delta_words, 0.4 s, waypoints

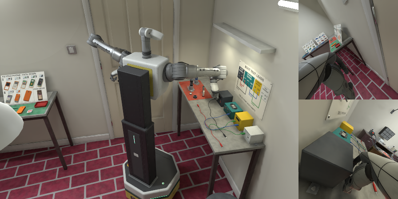R 558 1055 1631, 0 100 -5, -8 -5 -100, 0, tips 18 43 121, 22 61 123, 7 48 68, -11 46 61. L -368 912 1800, -5 100 8, 100 5 1, 15, tips 16 -29 122, 18 -73 124, 7 -47 80, -11 -43 71. Base. Camera 1894, -3 53 85, 100 5 0

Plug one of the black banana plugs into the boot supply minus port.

R left 1 down 1 tipaway 0t508518491i500485492m500500501r500500500 L right 0 close 1t500500500i500500500m500500500r500500500 B500500500
